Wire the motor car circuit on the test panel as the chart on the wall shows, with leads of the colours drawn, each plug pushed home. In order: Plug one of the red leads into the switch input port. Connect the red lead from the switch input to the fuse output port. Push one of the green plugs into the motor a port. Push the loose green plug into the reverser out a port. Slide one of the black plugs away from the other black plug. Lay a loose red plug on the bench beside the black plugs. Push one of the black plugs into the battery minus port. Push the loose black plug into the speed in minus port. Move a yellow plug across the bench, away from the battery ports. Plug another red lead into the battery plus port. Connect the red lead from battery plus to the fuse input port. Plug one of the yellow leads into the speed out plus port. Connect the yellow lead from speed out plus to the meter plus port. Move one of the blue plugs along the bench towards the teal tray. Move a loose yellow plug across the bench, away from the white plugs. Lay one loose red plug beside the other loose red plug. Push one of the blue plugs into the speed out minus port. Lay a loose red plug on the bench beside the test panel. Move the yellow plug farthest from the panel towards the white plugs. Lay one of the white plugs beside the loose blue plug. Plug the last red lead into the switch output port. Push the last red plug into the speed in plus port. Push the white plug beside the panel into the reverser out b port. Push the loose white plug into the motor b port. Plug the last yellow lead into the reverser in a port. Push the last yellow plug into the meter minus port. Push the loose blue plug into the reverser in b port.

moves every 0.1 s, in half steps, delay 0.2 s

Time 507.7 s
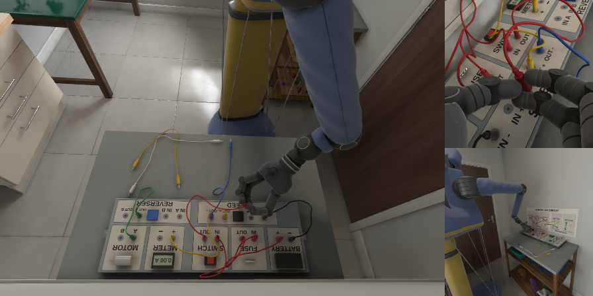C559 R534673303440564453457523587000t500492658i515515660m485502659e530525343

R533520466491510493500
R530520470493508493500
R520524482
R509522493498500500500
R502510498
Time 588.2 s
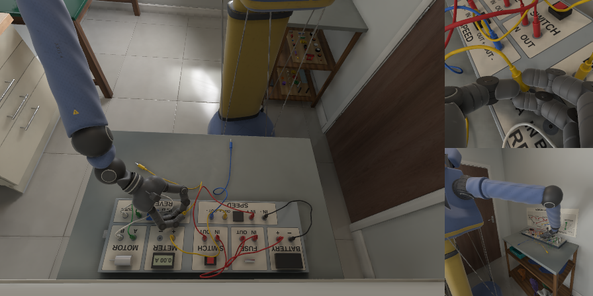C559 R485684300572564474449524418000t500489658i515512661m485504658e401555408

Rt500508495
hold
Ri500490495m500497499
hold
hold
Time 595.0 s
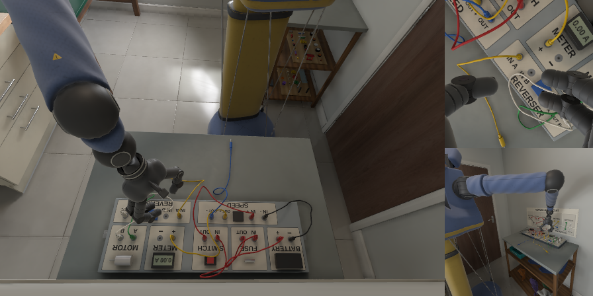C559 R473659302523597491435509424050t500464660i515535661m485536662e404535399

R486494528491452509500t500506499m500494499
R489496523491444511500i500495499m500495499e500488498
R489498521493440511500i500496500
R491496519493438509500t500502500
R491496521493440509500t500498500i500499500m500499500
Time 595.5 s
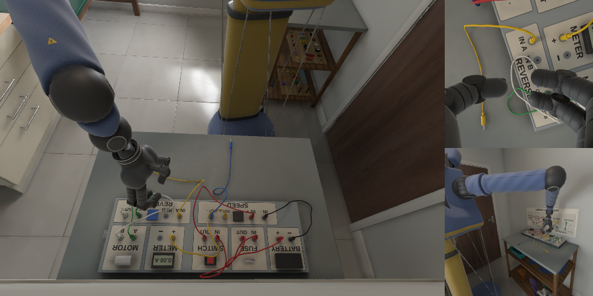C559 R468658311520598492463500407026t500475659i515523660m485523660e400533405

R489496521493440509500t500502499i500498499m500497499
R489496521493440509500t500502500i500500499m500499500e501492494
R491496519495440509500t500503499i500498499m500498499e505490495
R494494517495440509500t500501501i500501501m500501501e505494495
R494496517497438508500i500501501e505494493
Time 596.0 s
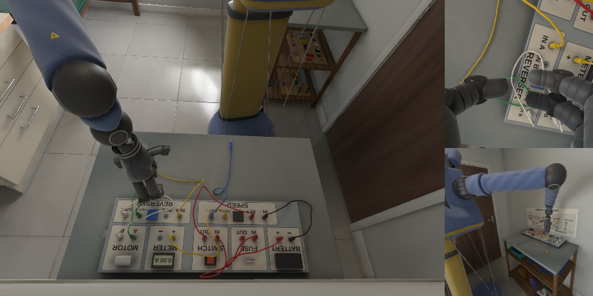C559 R464658316514599496527492404020t500477658i515520659m485520660e399530406

R491498519497438508500e505494493
R492498517497440508500e502498496
R492494515497440508500e503492494
R492498517499440508500e503498492
R494494517499440506500e503494494
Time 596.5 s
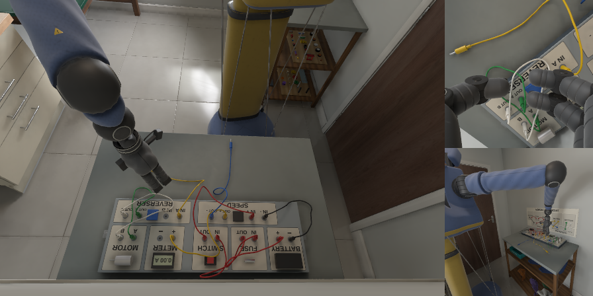C559 R461658320509600498577492436020t500478659i515520660m485520660e400528405

R494496517499438506500
R494498517501438506500
R494498517501438506500
R494498515501438506500
R492498515503440504500e505492491
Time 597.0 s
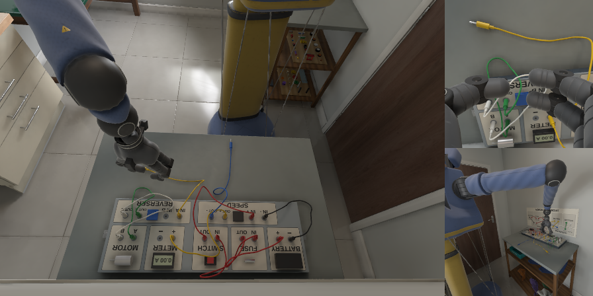C559 R459658324503600501600497491020t500478659i515520660m485520660e400526405

R492498515503440504500e507490489
R494498515503438504500
R493500519505438505500
R494500517505438505500
R494498513506444503500
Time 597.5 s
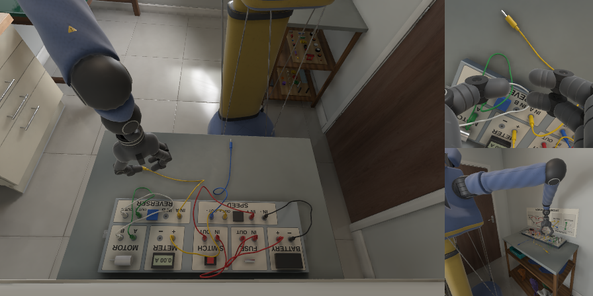C559 R456659328497600504588501548020t500478659i515520660m485520660e401524404

R497498510504466502500
hold
R502496502500498500500
hold
hold
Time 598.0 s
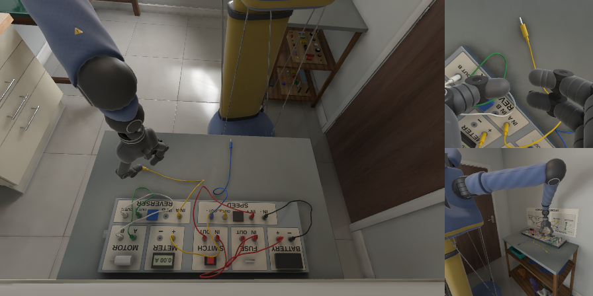C559 R455659330494600505567500574020t500478659i515520660m485520660e401524403

R499498508504474502500
R496500514506448503500
R494500515508440501500
R494502517510440501500
R494504515510440501500
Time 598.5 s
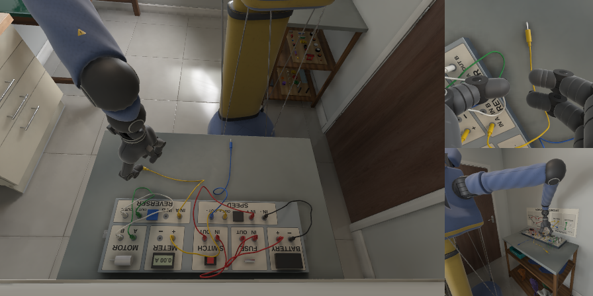C559 R454660332491599506546498589020t500478659i515520660m485520660e402524402

R494504515510440501500e510492487
R494504515510440501500e510490485
R494504513510438499500e510496487
R494508513512440500500e512498485
R494510513512440500500e512502483
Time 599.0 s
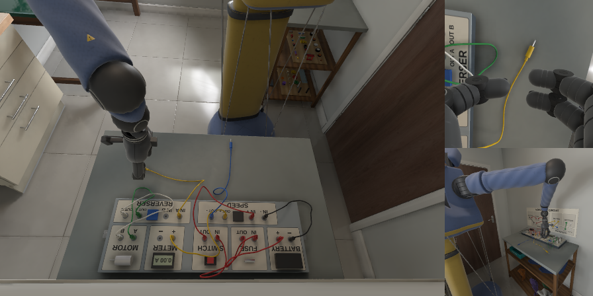C559 R451661336485598509489489599020t500478659i515520660m485520660e403523400

R496506512514440500500
R496506512514440500500
R496514514514440500500
R497510510514440498500e514498482
R497512510516442498500e517500480
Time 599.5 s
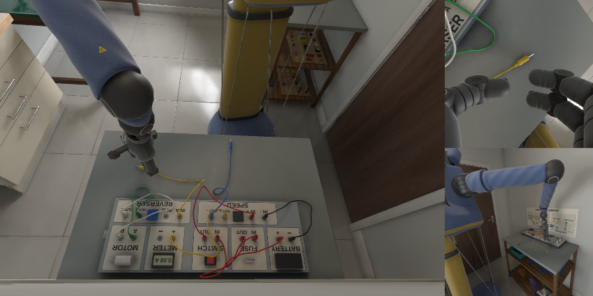C559 R449665338480597512441478578020t500478659i515520660m485520660e406522396

R499514508516442498500e512520485
R499516508518440498500e510526487
R499514506519440496500e517512480
R501516506519442496500
R501518506521444497500
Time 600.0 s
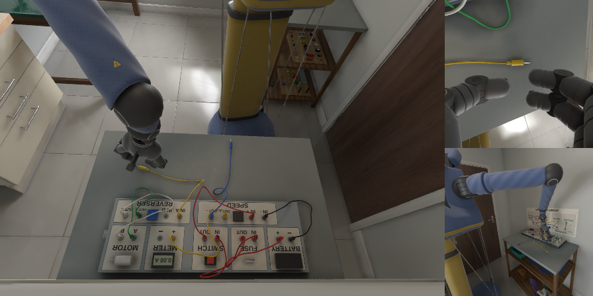C559 R448669340475596514409471529020t500478659i515520660m485520660e409524392

R499518506521442497500
R499520504521442497500
R499522506521444495500e526504473
R499522506521448495500
R499528506517458496500
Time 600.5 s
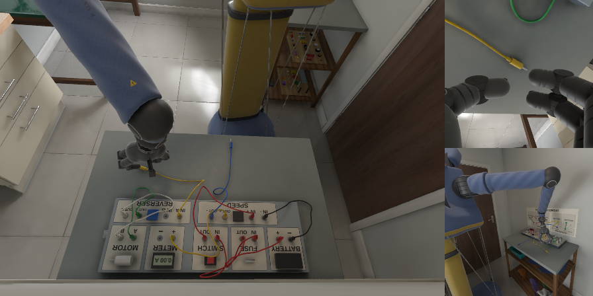C559 R448676341469593517410476465020t500478659i515520660m485520660e415525385

R499538506510472497500e514534486
R497546506504486499500e507548495
R499546508e506544497
R501526504e509524495
hold
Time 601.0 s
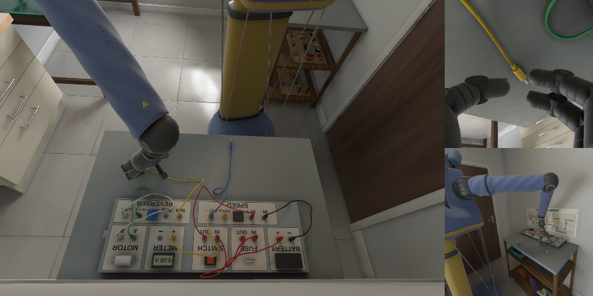C559 R447687342466592519423484438020t500478659i515520660m485520660e420531381

hold
hold
R500496502
R498500504
R495502505
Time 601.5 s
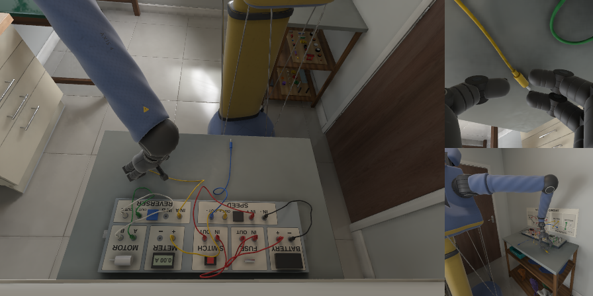C559 R447690342466592518423484438020t500478659i515520660m485520660e421534380

R495502507
R495502509500498500500
R495504509
R495504509
R495504507
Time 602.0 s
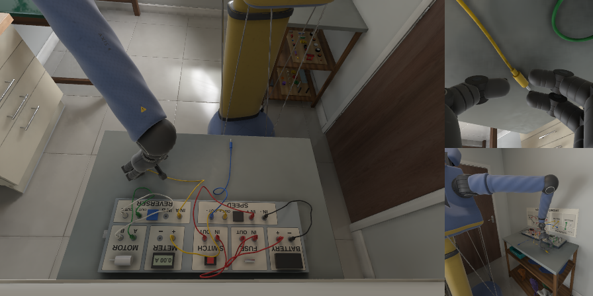C559 R445691344466592518423484438020t500478659i515520660m485520660e420534381

R493502507
R493502509
R495504509
R497506506
R499506506
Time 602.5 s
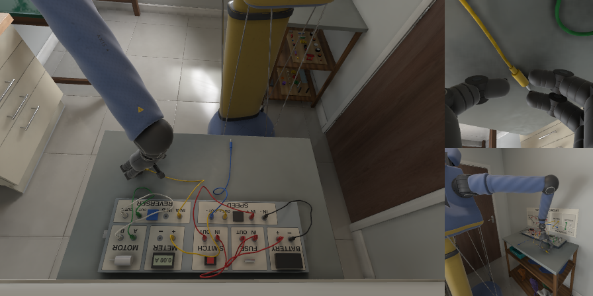C559 R443693345466592518423484438020t500478659i515520660m485520660e419535383

R499508506
R497508506
R498506504
R502496502
hold
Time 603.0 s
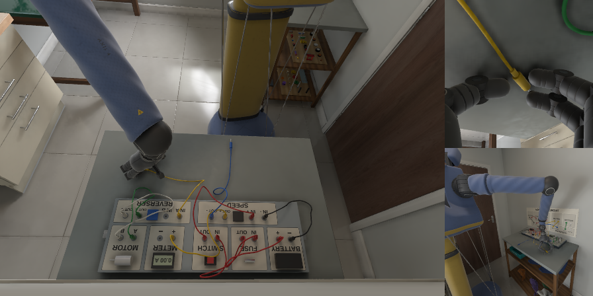C559 R442696346466592518423484438020t500478659i515520660m485520660e419537383

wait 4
Rt500502500i500498500m500498500
Rt500505500i500495500m500494500
R502498502t500505500i500495500
Rt500504500i500495500m500494500
Rt500503500i500495500m500494500
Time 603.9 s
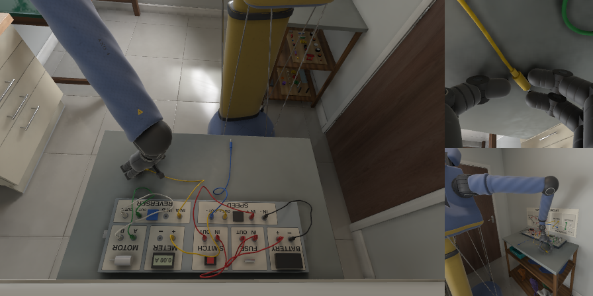C559 R442696346466592518423484438016t500480659i515519660m485518661e419537383

Rt500503500i500495500m500494500
Rt500504499i500495500m500494499
Rt500504499i500495500
Rt500500499i500500501m500499499
Rt500503497i500497498m500498498
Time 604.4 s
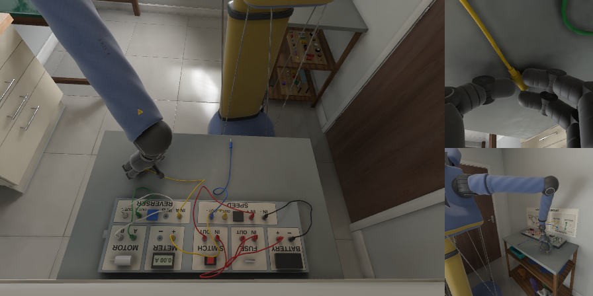C559 R442696346466592518423484438003t500486659i515512660m485509660e419537383

Rt500506496i500494497m500495497
Rt500508495i500492496m500494497
hold
Rt500508496i500491496m500497499
Rm500497499
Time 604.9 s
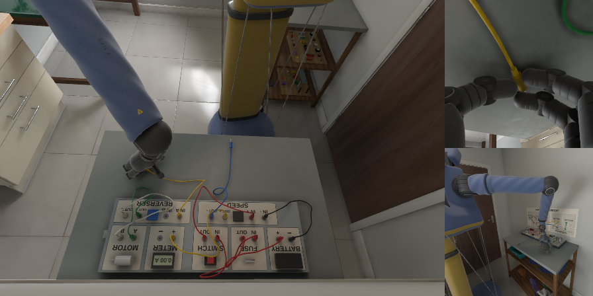C559 R442696346466592518423484438000t500487658i515512659m485504657e419537383

R502492502t500508496
R502486502i500490496
R504476501t500506497i500491496m500499500
R508468501t500504498i500493497m500501501
R508462501t500503498i500494497
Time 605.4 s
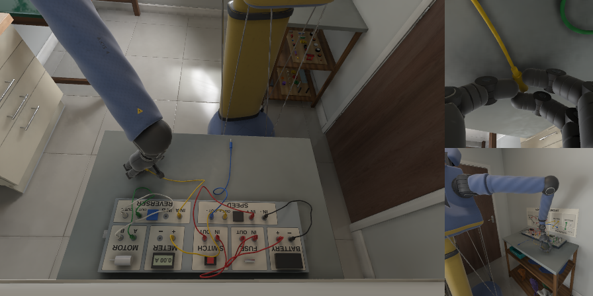C559 R442695346466592518423484438000t500488658i515512660m485501657e418536383

R508456499m500501501
R506466501t500504498i500493497
Rt500505497i500492496m500499500
R500496502t500506497m500499499
hold
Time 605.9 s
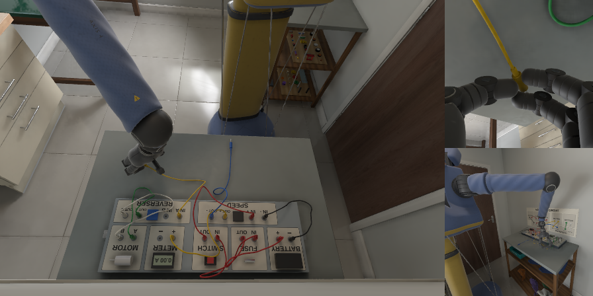C559 R444686346466592518423484438000t500488659i515512660m485502658e416532385

Ri500491496
Rt500504498i500493497m500500501
R502488502
R504468499496506501500
R505452495492516501500i500493496
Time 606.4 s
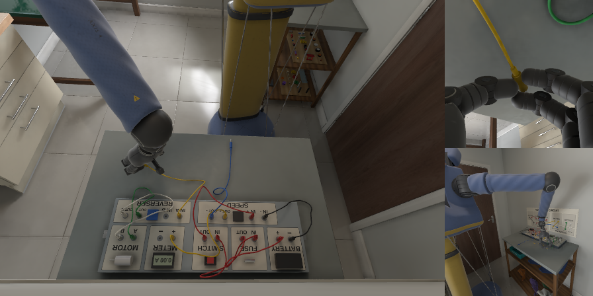C559 R444686345466592518423484438000t500488659i515512661m485502658e416532385

R504452497486532502500t500506496i500492495m500499499
R502460498479546503500t500507496i500491495m500498499
R502462496476552501500m500498498e472490533
R502464496474554501500t500508495i500489494m500497498e471490535
R505466495474556499500t500509495e471494537
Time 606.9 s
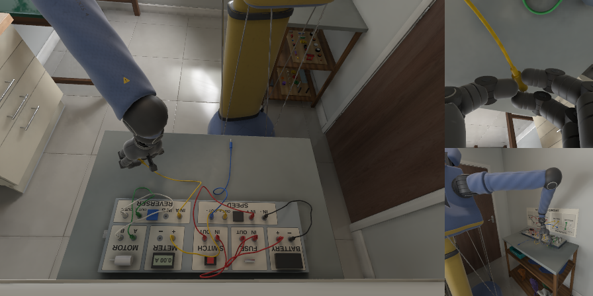C559 R444676344469594515412477459000t500488659i515512661m485502658e411528391

R503468492476556499500e473498535
R503470494478556497500m500497499e476498533
R505470493478556497500i500488493
R506472489480558497500
R506474487480558495500
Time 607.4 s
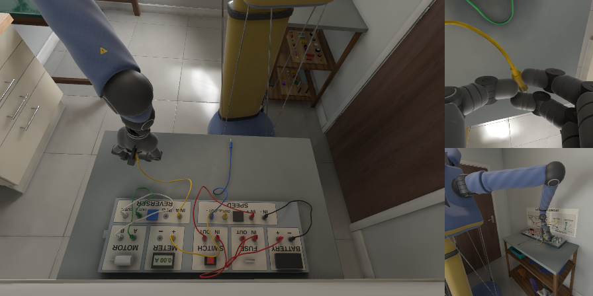C559 R445667342476597508404475515000t500488659i515512661m485501657e403526401

R506478485481558493500
R506480485481556493500
R506484483483556492500
R507486481483558492500e488498517
R507488481485558492500
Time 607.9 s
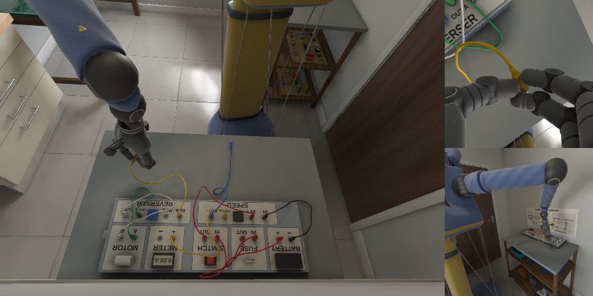C559 R446661337483599501427487568000t500489659i515511660m485501658e398526409

R509488479485558490500
R507490481485558488500
R506492483485558488500
R506494483488558486500
R509494479488556486500
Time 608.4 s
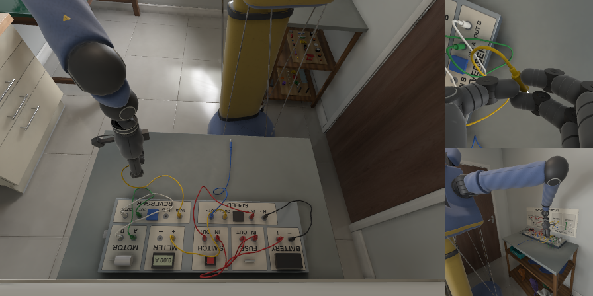C559 R448659331491599494475504597000t500489659i515511660m485501658e395526413

R509494481490558485500e495500509
R509494481490558485500
R507492481490558485500
R504496482492558483500
R507494481494556481500
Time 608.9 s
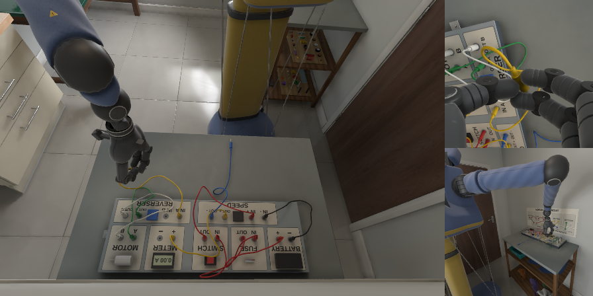C559 R450658324499599486531513594000t500489659i515511660m485500658e393527416

R507496481494556481500
R507496481495558479500
R509494481495558479500
R508494483497556479500
R506496485499550480500i500488492m500497498e498498504
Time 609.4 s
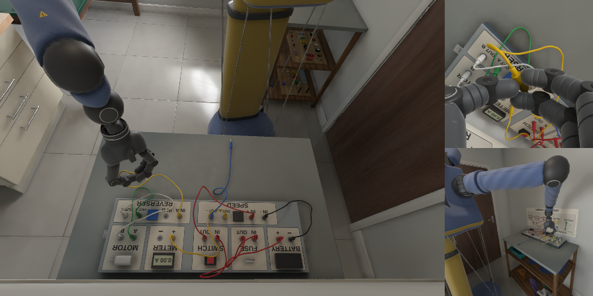C559 R451658319506598480574509566000t500489659i515511661m485500658e391529420

R503496492498528488500e500498502
R502496498
Rt500506497i500489493m500498499
Rt500503499i500491495m500501501
hold
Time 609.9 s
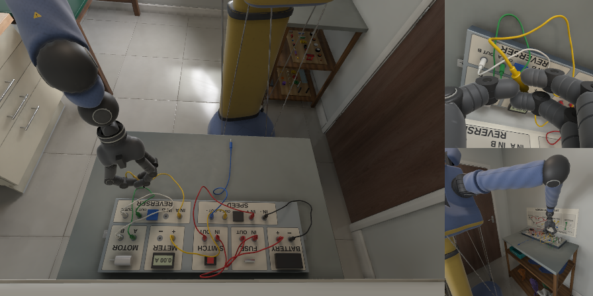C559 R453658314512596475595496531000t500489659i515511661m485500657e391529421

R502496502500500500500
R504496497501518494500t500505498i500490494m500499500
R506496487500540484500t500506497m500498499
R506496483501552476500i500489493
R507496481501556474500t500507496i500488492m500497498
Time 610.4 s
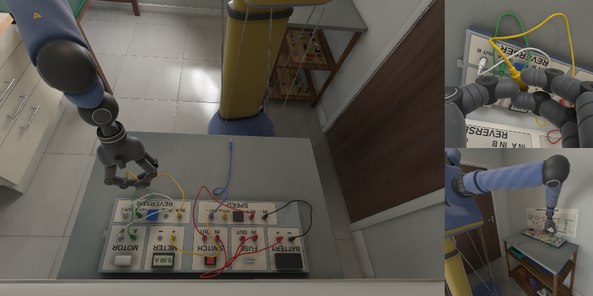C559 R453658314513596474596494526000t500488659i515511661m485501658e390529422

R507496481501556474500t500508496m500496498
R509496481503554474500
R509496481504554472500i500487492
R507498481504554472500
R505498480506554471500
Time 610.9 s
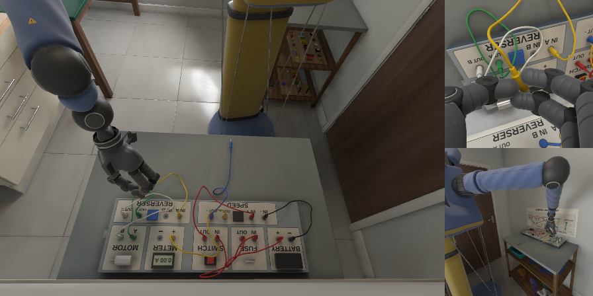C559 R455658308521593468592471475000t500489659i515511661m485500658e390531423

R507496481506552471500e502502496
R507496481508552471500
R507496479508552469500
R509500481508550467500
R509496479508550467500
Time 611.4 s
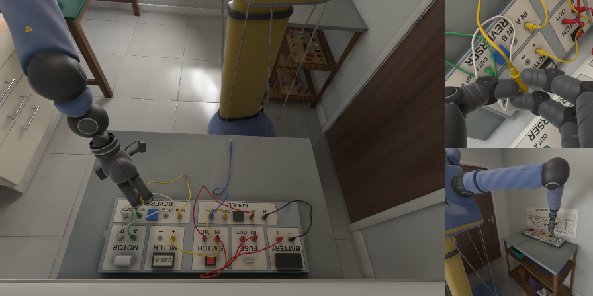C559 R456657302527589462561454436000t500489659i515511661m485500658e390532423

R507498479510550467500
R507498479512548467500
R509496477513548465500
R509498477513548463500e506508489
R509498475513546463500
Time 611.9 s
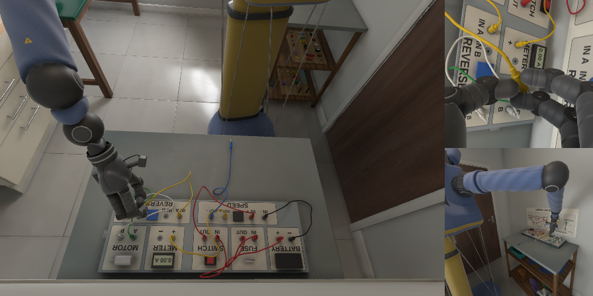C559 R458658295534583457508451413000t500489659i515511661m485500658e390535423

R509496475515546464500
R507500477517546464500
R507500475515544464500
R510502473517544462500
R510502471517542460500
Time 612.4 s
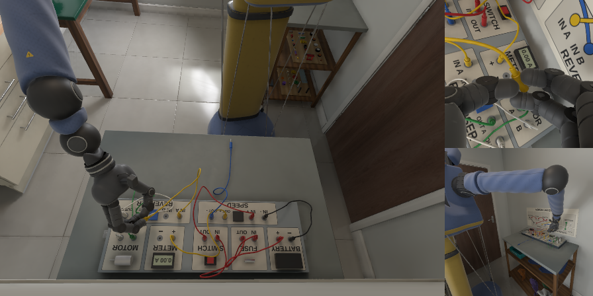C559 R461658287542576451450475417000t500489659i515511661m485500658e392538420

R509502481512530471500
R503498490506518485500
R504498497503510492500
R504498499503506494500t500506497i500488492m500498499
R502498498503506494500t500503499i500491494m500501500
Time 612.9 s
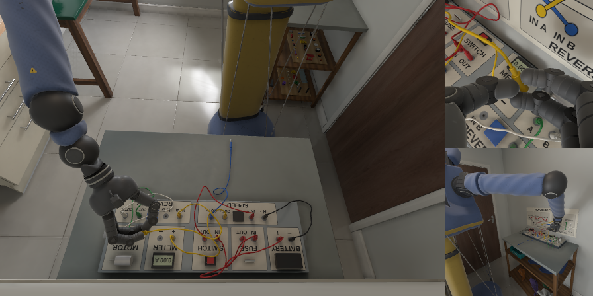C559 R462660280547570447423504437000t500489659i515511661m485500658e393542418

R502498496501506494500i500492495
R504498497503506494500
R504498497503506494500e505516495
R504498497503506494500e502526500
R504500499503506494500e503534504
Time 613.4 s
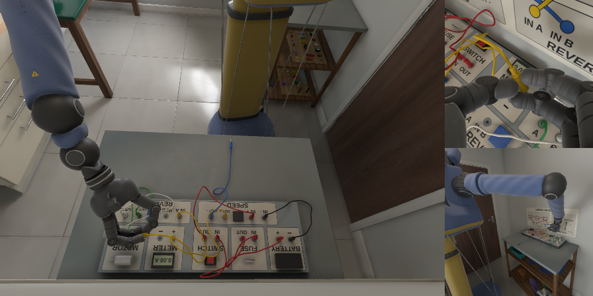C559 R463660279548569446420510441000t500488659i515511661m485501658e394543417

R504498497503506494500e503538506
R502498498503506494500e505540509
R505512493503508492500e510554503
R505532480505510491500e521566491
R507552479503508492500t500504498i500491494e528570483
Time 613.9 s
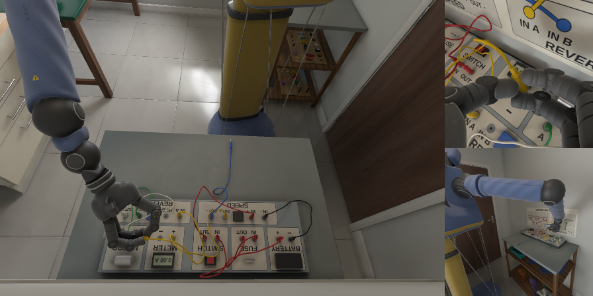C559 R464661277549568446417517446000t500488659i515511661m485501658e394551420

R506552487t500503499i500492495
R502538498t500504498i500491494
R502514502t500503499i500492495
hold
hold
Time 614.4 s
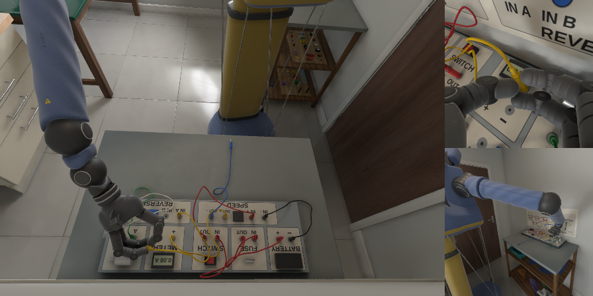C559 R464673273550567445416523451000t500488659i515511661m485501658e399564418

hold
R516506516
R528516532498500498500
R532522536497500496500
R528522534496500498500
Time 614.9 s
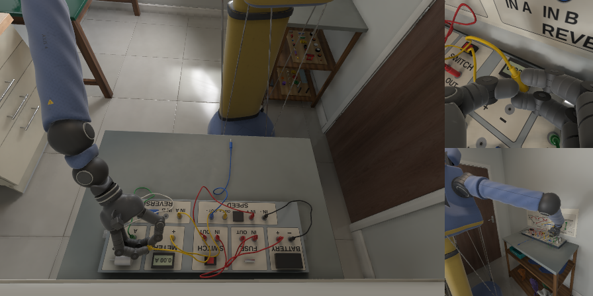C559 R466674274550567444415522451000t500488659i515511661m485501658e399564418

R521522523t500505496i500494497
R511522511
R504514502
hold
Rt500506497i500493497m500499500
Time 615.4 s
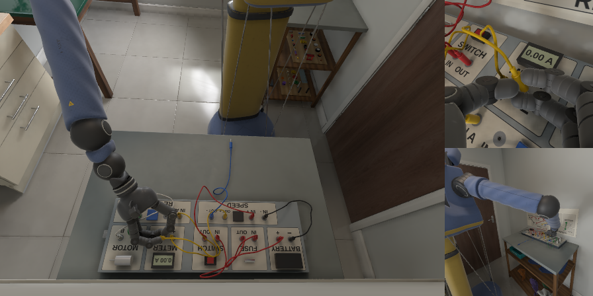C559 R472681281551565443416523451000t500489659i515511661m485501658e398568421

Rt500507496i500492496m500498499
R501496504
R499500504t500505497i500494497m500500501
R500504502
R502504502
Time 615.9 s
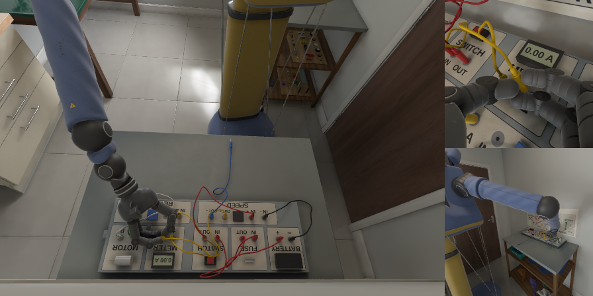C559 R472682281551565443416523451000t500489659i515511661m485501658e399568421

R502502502i500493497m500499500
R502502502t500507496i500492496m500498499
R502502502
R504502502
R504502501
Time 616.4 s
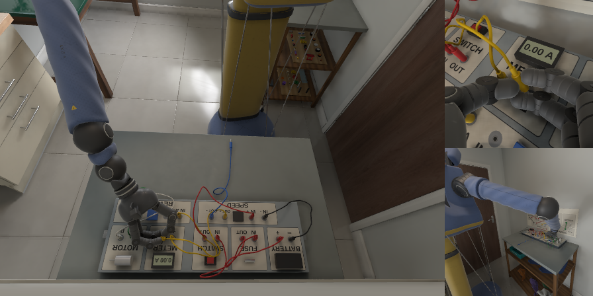C559 R471684281551565443416523451000t500489659i515511661m485501658e399569421

R502502500t500508495i500491496m500498499
R502496502t500509494i500490495m500497498
hold
hold
hold
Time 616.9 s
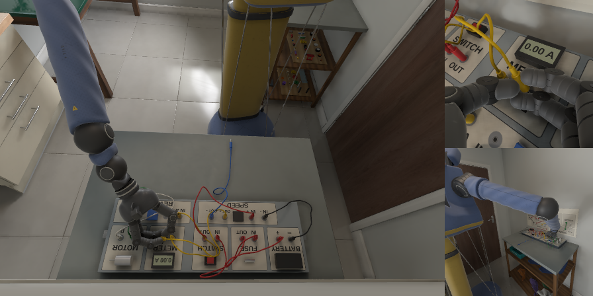C559 R472684281551565443416523451000t500489659i515511661m485501658e399570420

hold
hold
Rt500508495i500491495m500498499
R500500502498500498500t500505497i500494497m500500501
R498504502500500498500
R498504504506502503500i500493496
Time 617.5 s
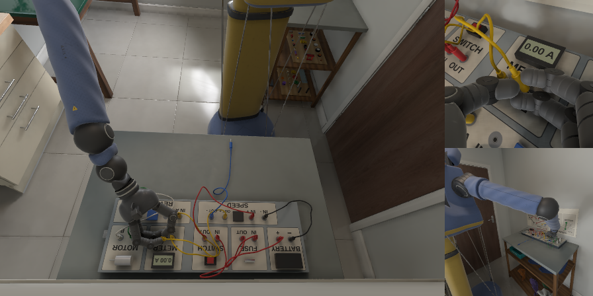C559 R472684281551565443416523451000t500489659i515511661m485501657e399570420

R496502503513504508500t500507496m500499500
R496500503517504510500t500508495i500492496m500498499
R493500505519506510500t500509494i500491495m500497498
R493502507521506511500t500510494i500490495m500496498
R491502509521504511500m500496498
